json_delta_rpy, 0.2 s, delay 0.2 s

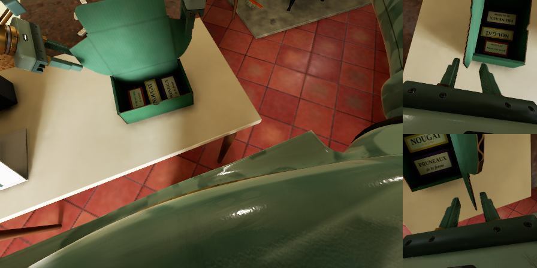R 611 -168 197, 18 12 -98, 98 -8 17, 39. L 624 170 173, 14 -62 -78, -98 3 -19, 40. Base. Camera 130 -22 546, 35 -14 -92, -38 -93 0

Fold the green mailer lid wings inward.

{"right": {"position": {"x": -12.1, "y": 3.0, "z": -2.2}, "rotation": {"roll": 1.7, "pitch": -0.2, "yaw": -10.1}, "grip": 0.18}, "left": {"position": {"x": -9.8, "y": -0.1, "z": -0.9}, "rotation": {"roll": -1.2, "pitch": 0.3, "yaw": 7.0}, "grip": 0.11}}
